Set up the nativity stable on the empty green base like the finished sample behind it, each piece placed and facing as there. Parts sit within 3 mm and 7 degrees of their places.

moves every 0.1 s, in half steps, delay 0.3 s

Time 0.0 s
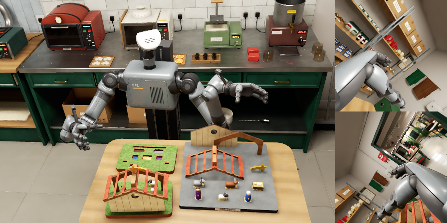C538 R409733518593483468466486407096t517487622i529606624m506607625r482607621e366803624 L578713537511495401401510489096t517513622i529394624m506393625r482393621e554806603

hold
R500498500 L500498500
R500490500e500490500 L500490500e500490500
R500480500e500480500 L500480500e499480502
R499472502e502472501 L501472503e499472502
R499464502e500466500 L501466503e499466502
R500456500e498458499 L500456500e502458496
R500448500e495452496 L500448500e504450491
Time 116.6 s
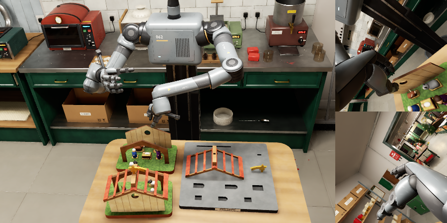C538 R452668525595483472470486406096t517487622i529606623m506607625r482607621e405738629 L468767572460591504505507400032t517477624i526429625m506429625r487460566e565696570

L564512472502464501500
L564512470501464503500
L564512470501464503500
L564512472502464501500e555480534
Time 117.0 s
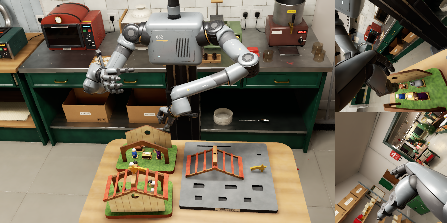C538 R452668525595483472470487406096t517487622i529606623m506607625r482607621e405738629 L482768565459591495531508405032t517477623i526429625m506429625r487460566e582694575

L564512472500464500500e553482538
L562510471500464500500e548482538
L562512471502464501500
L563512470501464503500
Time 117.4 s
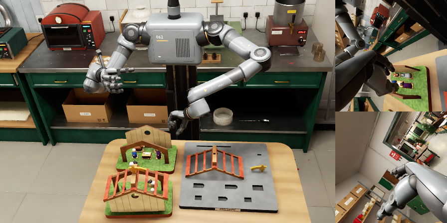C538 R452668525595483472470486406096t517487622i529606623m506607625r482607621e405738629 L498771558461591483558510419032t517477624i526429625m506429625r487460566e599691584

L564512470501464503500
L563512470501464503500
L562512471502462501500
L562514471502462501500e524480529
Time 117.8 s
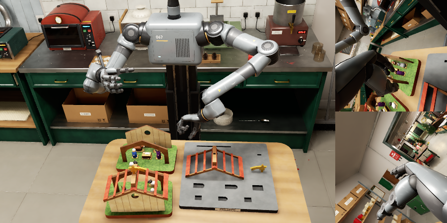C538 R452668525595483472470487406096t517487622i529606623m506607625r482607621e405738629 L510773552465591475575511435032t517477624i526429625m506429625r487460566e606689591

L562514471500464500500
L561514469500464500500
L559520472502466501500
L554524474501468503500
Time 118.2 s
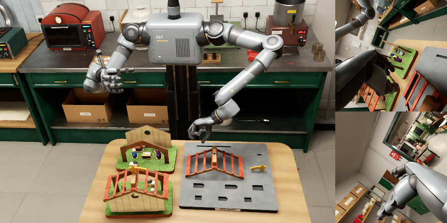C538 R452668525595483472470486406096t517487622i529606623m506607625r482607621e405738629 L524776545472590468590513459032t517477624i526429625m506429625r487460566e612686598

L540528481499478502500
L523526489500486500500
L509516495
hold
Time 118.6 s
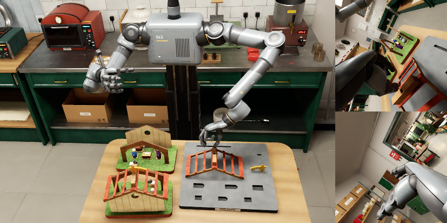C538 R452668525595483472470487406096t517487622i529606623m506607625r482607621e405738629 L536780539480591462598514483032t517477624i526429625m506429625r487460566e616685603

hold
hold
L501514498498500499500
L500526496
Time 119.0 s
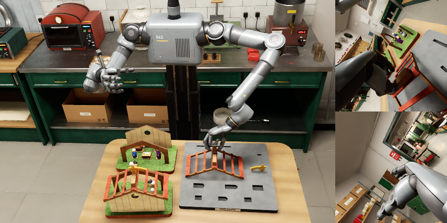C538 R452668525595483472470487406096t517487622i529606623m506607625r482607621e405738629 L540783537483591461598514489032t517477624i526429625m506429625r487460566e616687603

L499534497
L499530497
L500520500
hold
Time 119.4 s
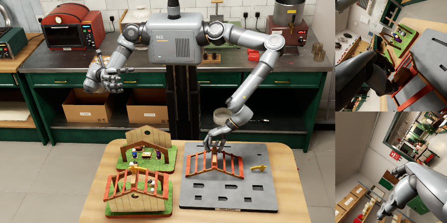C538 R452668525595483472470486406096t517487622i529606623m506607625r482607621e405738629 L540786537483590461598514489032t517477624i526429625m506429625r487460566e615689603

hold
Lt500496500i500504500m500503500
Lt500494500i499506500m500505500
Lm500505500
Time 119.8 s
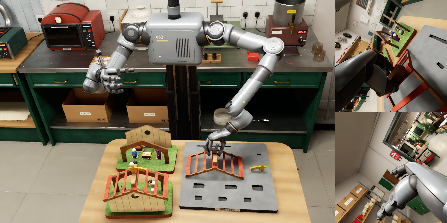C538 R452668525595483472470487406096t517487622i529606623m506607625r482607621e405738629 L540790537483590461598514489032t517477624i526429625m506429625r487460566e614692602

Lt500495500i499506500m500505500
Lt500496500i499506500m500505500
Lt500496500i499506500m500505500
Lt500496500i499507500m500505500
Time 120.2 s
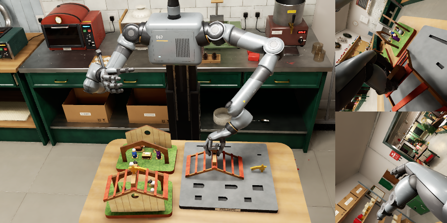C538 R452668525595483472470487406096t517487622i529606623m506607625r482607621e405738629 L540790537483590461598514489023t517473624i525434625m506433625r487460566e615692602

Lt500499499i500503499m500501499
Lt501488496i500506497m500504497r500500499
Lt503477492i499510496m500508496r500500497
L500498500t504470489i499514495m500512495
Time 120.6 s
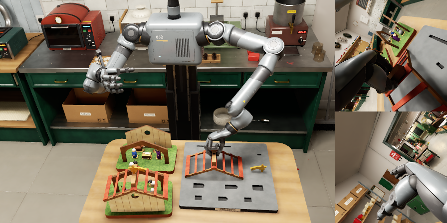C538 R452668525595483472470486406096t517487622i529606623m506607625r482607621e405738629 L540790537483590461598514489015t516471624i525440626m506438625r487460566e615692602

L500488500t504472489i499514494r500500497e501484498
L500476500i499516494m500513495r500500497
L498468499
L499468502r500500497
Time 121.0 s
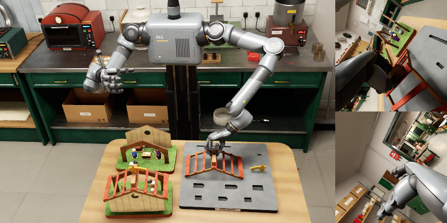C538 R452668525595483472470487406096t517487622i529606623m506607625r482607621e405738629 L540790537483590461598514489013t516468623i525440625m506438624r487460564e615692602

L499480502
L500492500r500500497
hold
hold
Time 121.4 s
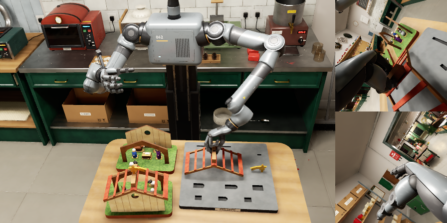C538 R452668525595483472470487406096t517487622i529606623m506607625r482607621e405738629 L539784537483590460598514489012t516468623i525440625m506439624r487459560e615687603

L500484500r500499499
L499464502
L495438502
L489418504r500499499
